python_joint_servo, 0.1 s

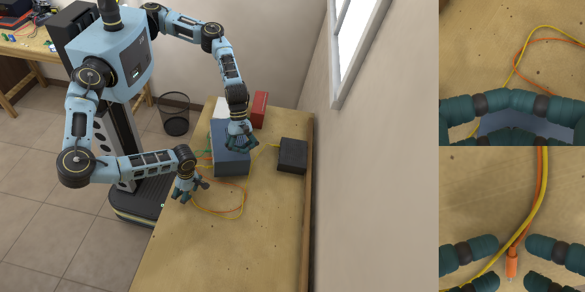R joints 59 70 -83 112 -108 74 -34, 405 -303 16, 0 0 -100, -20 -98 0, 19, tips 19 -18 109, 19 18 109, -19 17 109, -19 -18 109. L joints 86 -2 -97 61 87 -49 94, 572 -157 139, 29 -46 -84, -86 -50 -2, 0, tips 19 3 108, 19 -6 110, -19 -5 107, -19 5 107. Torso joints 703. Base. Camera 653 -798 946, -16 62 -77, 96 28 2
right.servo_j([1.027, 1.216, -1.443, 1.947, -1.893, 1.288, -0.600])
right.gripper.move(0.019)
right.move_thumb(0.019, -0.018, 0.109)
right.move_index(0.019, 0.018, 0.109)
right.move_middle(-0.019, 0.017, 0.109)
right.move_ring(-0.019, -0.018, 0.109)
left.servo_j([1.502, -0.028, -1.698, 1.059, 1.516, -0.849, 1.637])
left.gripper.move(0.000)
left.move_thumb(0.019, 0.003, 0.108)
left.move_index(0.019, -0.006, 0.110)
left.move_middle(-0.019, -0.005, 0.107)
left.move_ring(-0.019, 0.005, 0.107)
torso.move(0.703)
base.move(0.000, 0.000, 0.000)

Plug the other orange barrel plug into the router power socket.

right.servo_j([1.025, 1.215, -1.443, 1.960, -1.915, 1.292, -0.538])
right.gripper.move(0.018)
right.move_thumb(0.019, -0.017, 0.109)
right.move_index(0.019, 0.017, 0.109)
right.move_middle(-0.019, 0.016, 0.109)
right.move_ring(-0.019, -0.017, 0.109)
left.move_thumb(0.019, -0.008, 0.098)
left.move_index(0.019, 0.013, 0.091)
left.move_middle(-0.019, 0.010, 0.093)
left.move_ring(-0.019, -0.010, 0.094)
